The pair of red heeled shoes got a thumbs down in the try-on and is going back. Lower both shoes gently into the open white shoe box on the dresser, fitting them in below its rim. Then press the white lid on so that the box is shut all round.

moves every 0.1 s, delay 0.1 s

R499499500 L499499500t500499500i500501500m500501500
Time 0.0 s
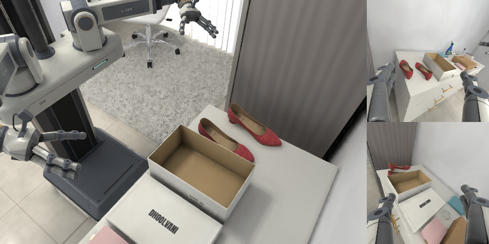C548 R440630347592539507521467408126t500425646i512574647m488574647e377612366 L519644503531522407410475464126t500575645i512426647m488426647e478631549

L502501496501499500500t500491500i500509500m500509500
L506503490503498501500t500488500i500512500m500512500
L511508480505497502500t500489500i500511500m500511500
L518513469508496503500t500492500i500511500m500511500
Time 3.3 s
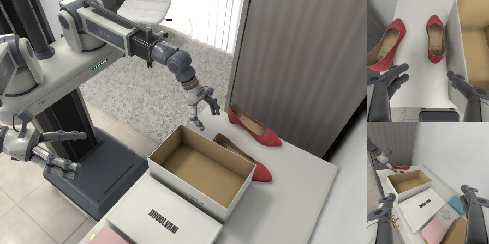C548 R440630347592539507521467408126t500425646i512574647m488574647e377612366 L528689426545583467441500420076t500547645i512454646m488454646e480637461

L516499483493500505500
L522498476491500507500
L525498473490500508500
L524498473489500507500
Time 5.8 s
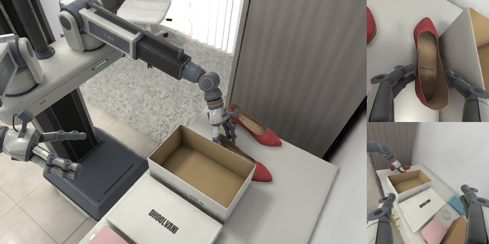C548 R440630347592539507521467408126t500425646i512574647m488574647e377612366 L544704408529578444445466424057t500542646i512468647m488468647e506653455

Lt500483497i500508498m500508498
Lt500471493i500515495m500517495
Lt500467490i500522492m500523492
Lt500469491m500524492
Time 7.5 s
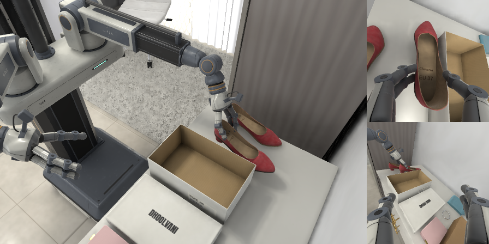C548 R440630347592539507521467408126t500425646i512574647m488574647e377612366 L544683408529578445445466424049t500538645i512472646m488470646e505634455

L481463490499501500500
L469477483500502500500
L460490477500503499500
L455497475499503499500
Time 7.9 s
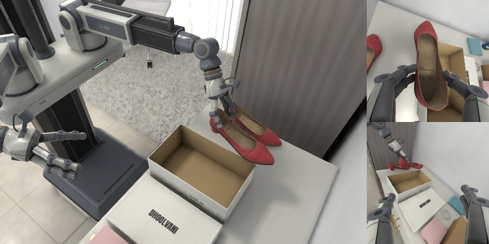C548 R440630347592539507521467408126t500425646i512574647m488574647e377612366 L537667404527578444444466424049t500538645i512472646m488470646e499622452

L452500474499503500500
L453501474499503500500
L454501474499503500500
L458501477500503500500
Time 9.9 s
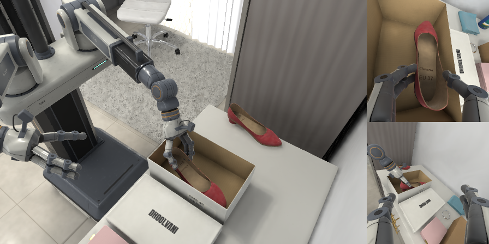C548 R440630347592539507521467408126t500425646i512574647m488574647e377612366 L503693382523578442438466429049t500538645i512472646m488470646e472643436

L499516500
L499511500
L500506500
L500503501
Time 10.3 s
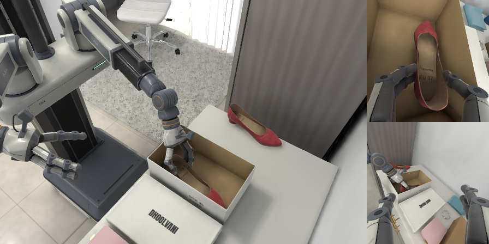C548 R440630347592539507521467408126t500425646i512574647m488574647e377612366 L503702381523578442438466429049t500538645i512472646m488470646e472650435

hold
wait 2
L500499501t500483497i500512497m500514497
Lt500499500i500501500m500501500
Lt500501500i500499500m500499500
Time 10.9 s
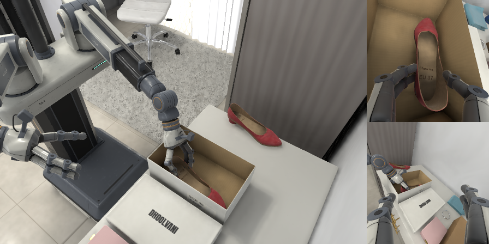C548 R440630347592539507521467408126t500425646i512574647m488574647e377612366 L503703381523578442438466429050t500538645i512472646m488470647e472651435

Lt500502500i500497500m500497500
Lt500503500i500496500m500496500
hold
Lt500502500
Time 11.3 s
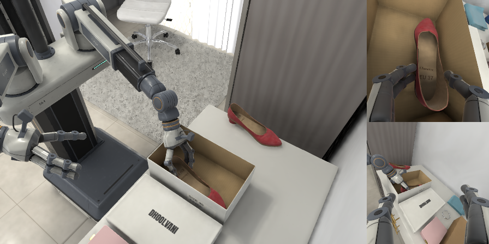C548 R440630347592539507521467408126t500425646i512574647m488574647e377612366 L503703381523578442438466429057t500542645i512469646m488467647e472651435

Lt500499500i500494500m500496500
L499496501t500497500i500494500m500496500
L499491501
L500482501
L501472502
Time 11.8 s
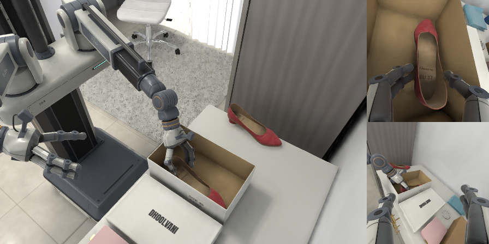C548 R440630347592539507521467408126t500425646i512574647m488574647e377612366 L503702381523578442438466429060t500541645i512463646m488463647e472650436

L503463504t500507500i500491500m500492500
L505458507501500500500
L511461514502499499500
L518469523502499498500i500497500
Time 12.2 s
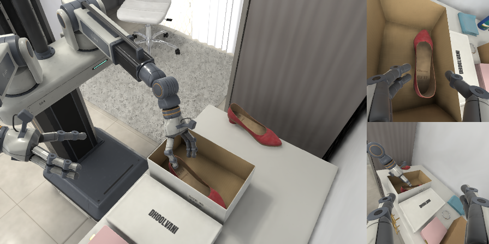C548 R440630347592539507521467408126t500425646i512574647m488574647e377612366 L504687383524578442438466429070t500545645i512457646m488457647e473638437

L525480531503500498500
L530491537505499498500
L533497539506499497500
L534499540506499497500
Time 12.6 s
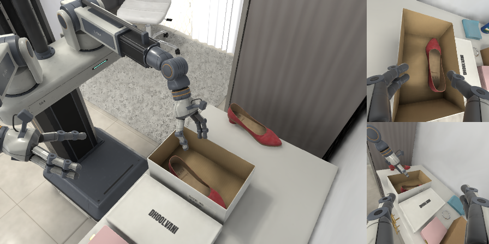C548 R440630347592539507521467408126t500425646i512574647m488574647e377612366 L514679396527580447438472427075t500547645i512454646m488455647e480630445

L534499541505499497500
L533498541505499497500
L533498540506499497500
L533499540506499497500
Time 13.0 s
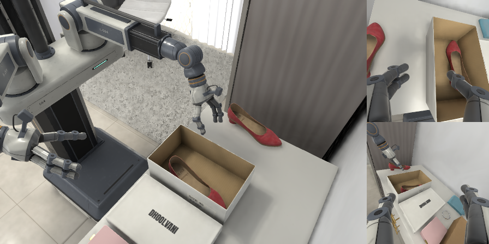C548 R440630347592539507521467408126t500425646i512574647m488574647e377612366 L529679413531583454438480424075t500547645i512454646m488455647e490629456

L533499540506499496500
L533498540506499496500
L533499540506499497500
L533502540506498497500
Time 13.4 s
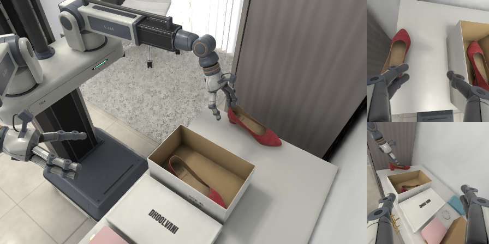C548 R440630347592539507521467408126t500425646i512574647m488574647e377612366 L544679431535585461438490422075t500547645i512454646m488455647e500628466

L530508535505498497500
L526516527504499498500
L520520517503500498500
L511518509
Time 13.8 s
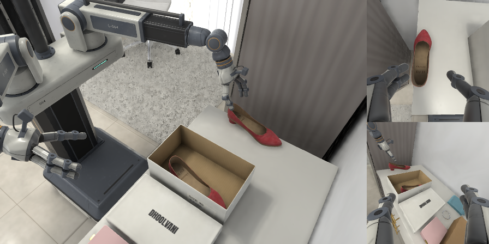C548 R440630347592539507521467408126t500425646i512574647m488574647e377612366 L558683446539587468440498420075t500547645i512454646m488455647e511630474

L504512503
hold
hold
hold
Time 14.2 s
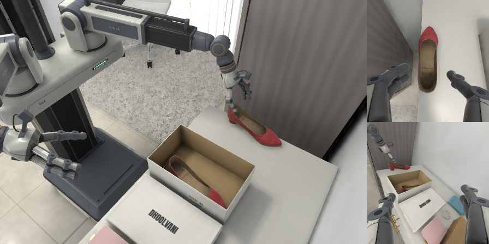C548 R440630347592539507521467408126t500425646i512574647m488574647e377612366 L561689448540587470439500420075t500547645i512454646m488455647e513635475

hold
hold
L499499500
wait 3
L500504500t500497500i500502500m500502500
L501511500t500492500i500506500m500506500
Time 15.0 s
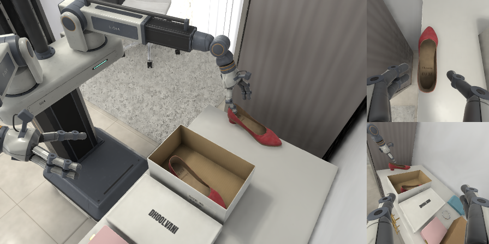C548 R440630347592539507521467408126t500425646i512574647m488574647e377612366 L561689448540587470440500420075t500547645i512454646m488455647e513635475

L502520499t500496500i500503500m500503500
L503526499t500490500i500508500m500508500
L502526500t500501500i500501500m500501500
L501522500t500501500
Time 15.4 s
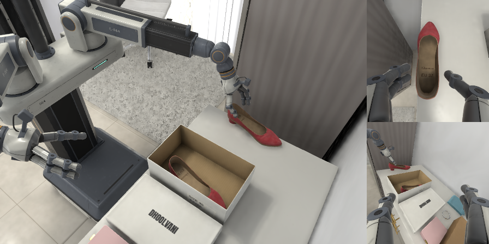C548 R440630347592539507521467408126t500425646i512574647m488574647e377612366 L562697447540587470439500420065t500541645i512458646m488459647e514642475

L500514500
L499507500
L499502501t500501500
hold
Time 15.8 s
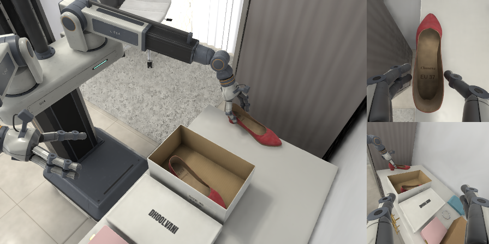C548 R440630347592539507521467408126t500425646i512574647m488574647e377612366 L562704447540587470440500420064t500541645i512459646m488460647e515648474

hold
Lt500496500i500504500m500504500
Lt500488500i500512500m500512500
Lt500488500i500512500m500512500
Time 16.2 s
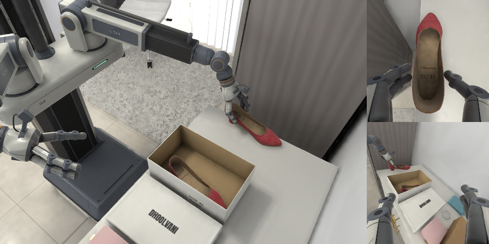C548 R440630347592539507521467408126t500425646i512574647m488574647e377612366 L562705447540587470440500420062t500540645i512461646m488461647e515649474

Lt500488500i500512500m500512500
Lt500495499i500504499m500503499
Lt500483495i500513497m500511497
L500499500t500471490i500522494m500519494
Lt500468488i500525493m500522493
Lt500468488i500527493m500524493
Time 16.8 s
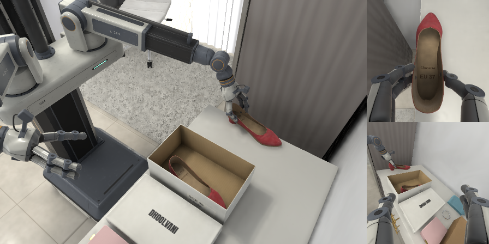C548 R440630347592539507521467408126t500425646i512574647m488574647e377612366 L562705447540587470440500420047t500532645i512467646m488469646e515649474

Li500527492
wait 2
L499493501
L499486501
L500473500
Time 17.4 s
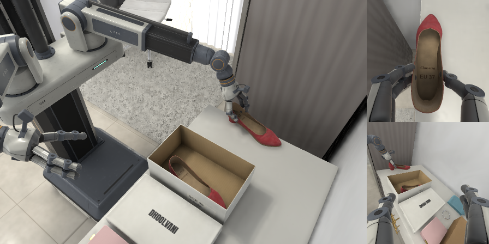C548 R440630347592539507521467408126t500425646i512574647m488574647e377612366 L562703447540587470440500420046t500532645i512467646m488470646e515648474

L500461500
L499450500
L498445500
L495446497
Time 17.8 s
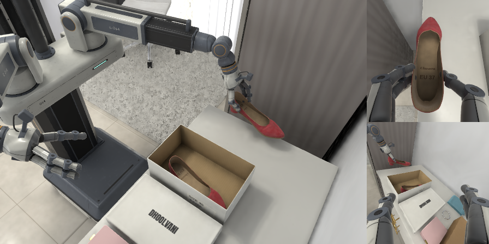C548 R440630347592539507521467408126t500425646i512574647m488574647e377612366 L562686447540587470440500420046t500532645i512467647m488470646e515635474

L490450492501500499500
L480462482502500498500
L471475474502500498500
L464487468503500497500
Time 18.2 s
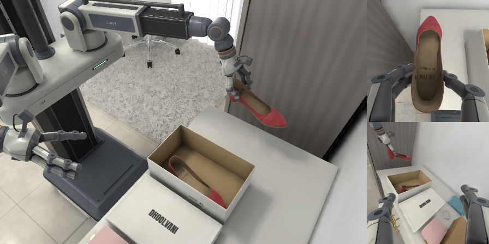C548 R440630347592539507521467408126t500425646i512574647m488574647e377612366 L556668441541587472440503420046t500532645i512467647m488470646e510619470

L461495465503500497500
L459499464503499497500
L459500464503499497500
L459500463503500497500
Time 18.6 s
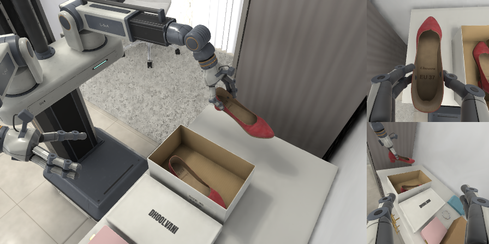C548 R440630347592539507521467408126t500425646i512574647m488574647e377612366 L539666426545586477441509420046t500532645i512467647m488470646e494617456

L459500463503500497500
L459500464503500497500
L459500464503500498500
L460500465503500498500
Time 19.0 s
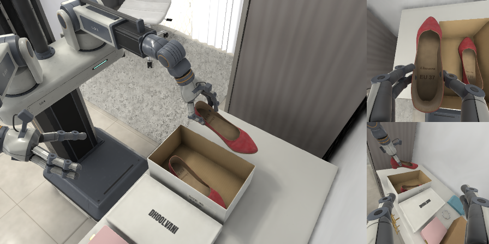C548 R440630347592539507521467408126t500425646i512574647m488574647e377612366 L522667410548586481441516420046t500532645i512467647m488470646e477618441

L464500468502500497500
L473499476502500498500
L482499485501500499500
L491498494
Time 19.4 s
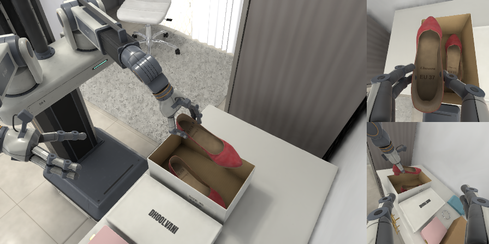C548 R440630347592539507521467408126t500425646i512574647m488574647e377612366 L508668397551585485442521421046t500532645i512467647m488470646e464619428

L497498499
hold
hold
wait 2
L500498502
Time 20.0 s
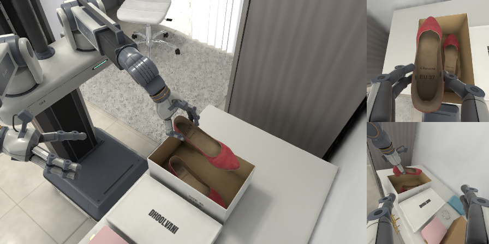C548 R440630347592539507521467408126t500425646i512574647m488574647e377612366 L507668396551585485442520421046t500532645i512467647m488470646e462619426

L500498503500499499500
L500498502
hold
hold
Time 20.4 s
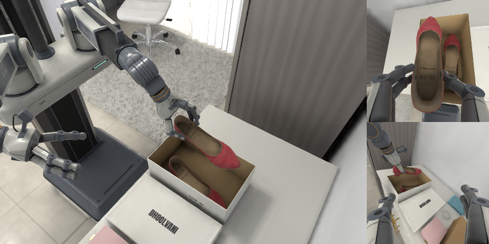C548 R440630347592539507521467408126t500425646i512574647m488574647e377612366 L507668396551585485443521421046t500532645i512467647m488470646e462619426

hold
L499503502
L499510502
L499521502
L499529503
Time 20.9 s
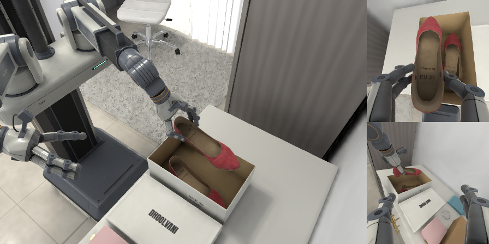C548 R440630347592539507521467408126t500425646i512574647m488574647e377612366 L507670397551585485443521421046t500532645i512467647m488470646e462621426

L499533503
L499535504
L498535504
L498533504
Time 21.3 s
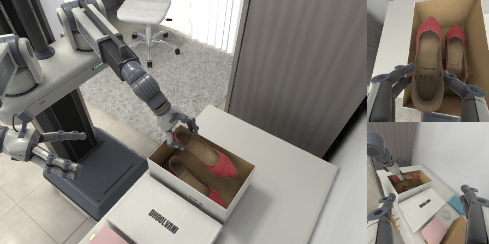C548 R440630347592539507521467408126t500425646i512574647m488574647e377612366 L507685397551585485443521421046t500532645i512467647m488470646e462633427

L498528503
L499522502
L499516502
L499512502
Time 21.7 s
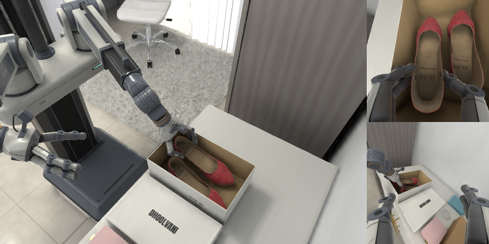C548 R440630347592539507521467408126t500425646i512574647m488574647e377612366 L507698398551585485443521421046t500532645i512467647m488470646e462644428

L500508501
L500504501
hold
hold
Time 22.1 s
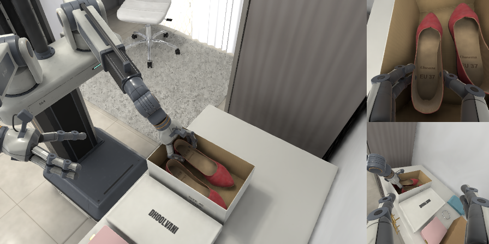C548 R440630347592539507521467408126t500425646i512574647m488574647e377612366 L506702398551585485443521421046t500532645i512467646m488470646e461647428

L500499501
hold
Lt500476493i500521495m500518496
Lt500492498i500507499m500506499
L500499501t500501500i500499500m500499500
Lt500502500i500498500m500498500
Lt500503500i500497500m500497500
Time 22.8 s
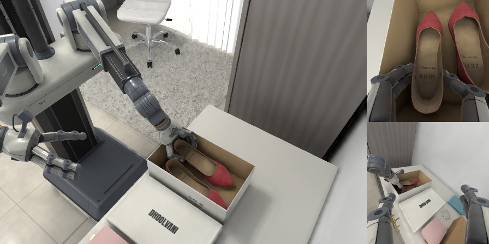C548 R440630347592539507521467408126t500425646i512574647m488574647e377612366 L506703398552584485443521420049t500533645i512466647m488469647e461648428

Lt500503500i500496500m500496500
Lt500505500m500493500
Lt500505500i500499500m500493499
Lt500504500m500493499
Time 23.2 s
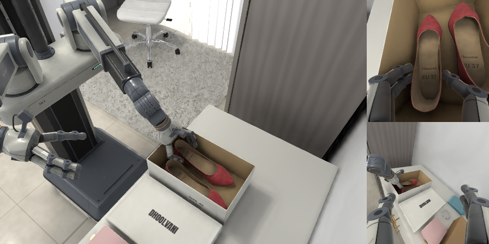C548 R440630347592539507521467408126t500425646i512574647m488574647e377612366 L506703398552584485443521421055t500537645i512462647m488466647e461648428

Lt500503500
Lm500495500
Lm500495500
hold
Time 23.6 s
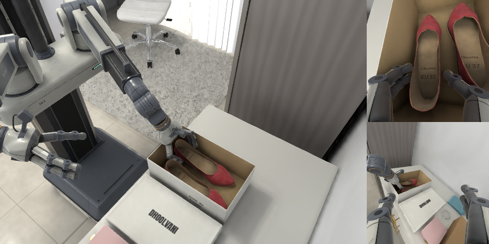C548 R440630347592539507521467408126t500425646i512574647m488574647e377612366 L506703398551584485443521421061t500541645i512462647m488462646e461648428

hold
R500499501 L500498501t500499500
R504502499502502501500 L500493501t500499501
R509506495504504503500 L500487501m500496501
R516511490506507505500 L499477500t500499500
R522516486509510507500 L498467498t500504500i500495500m500492501
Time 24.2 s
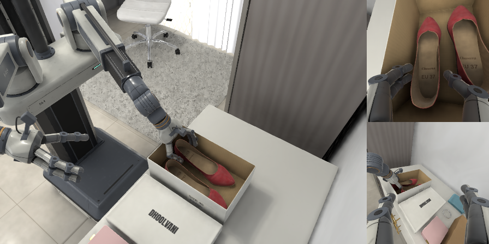C548 R442632345591541505519470406126t500425646i512574647m488574647e379612366 L506700398551584485443521421062t500540646i512462647m488461646e461646428

R526519484510512508500 L496460494500501501500t500513499i500486500m500483499
R527520483511512508500 L495458488498501501500t500521500i500479500m500481499
R527520483511512508500 L492465477495502502500t500525500i500477500m500479499
R528520483511513508500 L489475466493503504500t500521501i500477500m500481500
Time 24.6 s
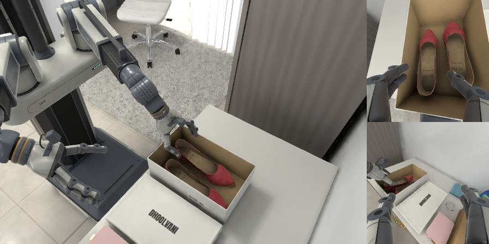C548 R453641338586551498506487401126t500425646i512574647m488574647e391614362 L505685396551585484442519421086t500551646i512450647m488446647e461633426

R528520483511513509500 L488486458492503505500t500513500m500486500
R528520483511513509500 L487493453490504505500t500507500i500491499m500493500
R528520482511513508500 L486496451489505505500t500505499
R528520482511513508500 L486496451488504506500t500502499
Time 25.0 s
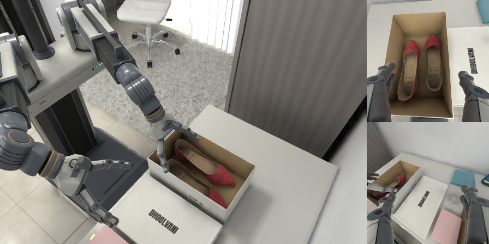C548 R465651330578562493487504401126t500425646i512574647m488574647e406616356 L500678377544585471437506422126t500573646i512427647m488426646e461627416

R527521483511512508500 L486496451488504506500
R527524484510512508500 L486497452488505505500
R526528487509511508500 L487501455489504505500
R523532491508509506500 L489507461491504505500
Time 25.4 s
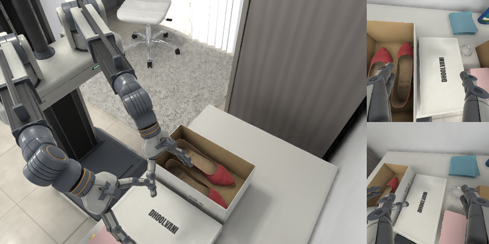C548 R477661322568573491468518407126t500425646i512574647m488574647e422619349 L494676355535582455433488427126t500575645i512426646m488426647e461627405

R517536498506506504500 L492519473493503503500
R512539503503504503500 L495530486496502502500
R509539507 L498536497498501501500
R506536508 L500535502
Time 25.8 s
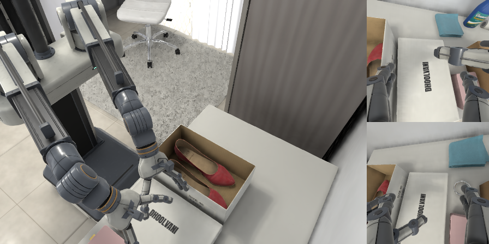C548 R485678319561578491458523413126t500425646i512574647m488574647e433630345 L490685342528579446431477431126t500575645i512426646m488426647e462636397

R503527507 L500527503
R502517506 L500517502
R501507504 L500507502
R500501502
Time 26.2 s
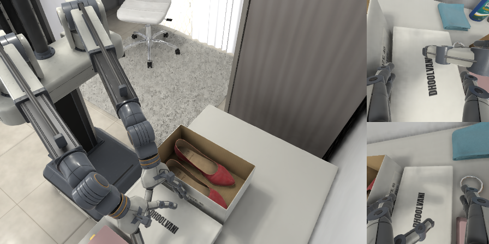C548 R487691322561579491457523413126t500425646i512574647m488574647e435641348 L491697342528579445431477432126t500575645i512426646m488426647e462647398

L500499501
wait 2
R499498501 L499498501
R499497501
R498496502 L498497501
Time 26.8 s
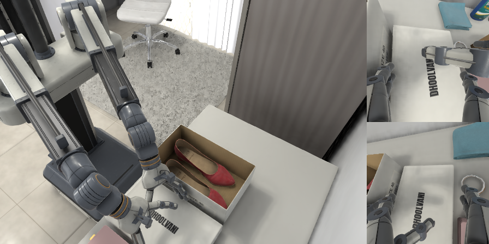C548 R488691322561579491457523413126t500425646i512574647m488574647e435641348 L491698342528579445431477432126t500575645i512426646m488426647e462647398

hold
R499498501 L499498501
hold
hold
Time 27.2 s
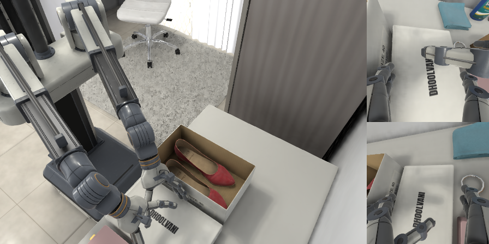C548 R487691322561579491457523413126t500425646i512574647m488574647e435641348 L490698342528579445431477432126t500575645i512426646m488426647e462647398

R500501501 L501499502
R500505502 L503499505
R500510502 L505499508
R500514502 L507499510
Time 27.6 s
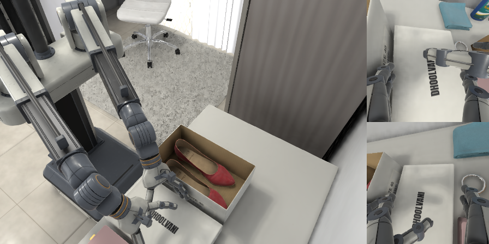C548 R487693322561579491457523413126t500425646i512574647m488574647e435642348 L492698343528579445431477432126t500575645i512426646m488426647e463647399

R500517502 L507501509
R500517502 L507504509
R500516502 L504508506
R499515501 L501512502
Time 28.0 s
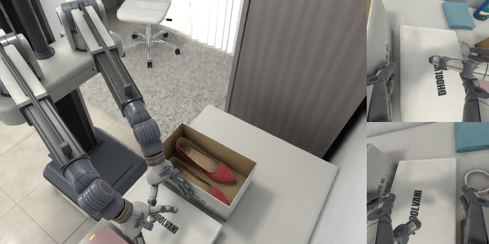C548 R488701323561579491457523413126t500425646i512574647m488574647e435648348 L494700346528579445431477432126t500575645i512427647m488427647e465648402

R499513501 L499514500i500498499
R499512501 L498515500m500499499
R500509501 L499512501i500498500
R500505501 L499507500
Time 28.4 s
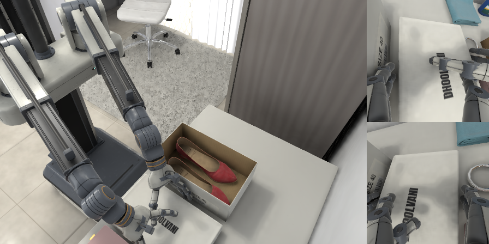C548 R488707323561579491457523413126t500425646i512574647m488574647e435654348 L494707346528579445431477432126t500575645i512426646m488426647e465654401

R501501504 L497502498
R503499507 L495500496i500501500
R504499508 L495498495
R504499508 L495498494
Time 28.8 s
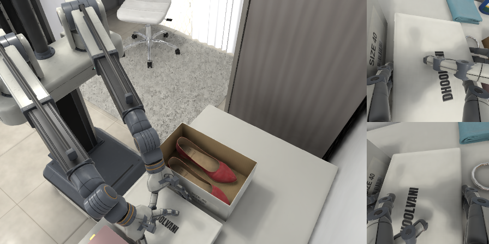C548 R489708324561579491457523413126t500425646i512575646m488574646e436655349 L493708345528579445431477432126t500575645i512425646m488425646e464656400

R503498506 L495498495i500502501m500502501
R502498505i500496502m500496502 Li500505502
Ri500494503m500494503 Li500507503m500507503
Ri500493503m500492503 Li500508503m500508504
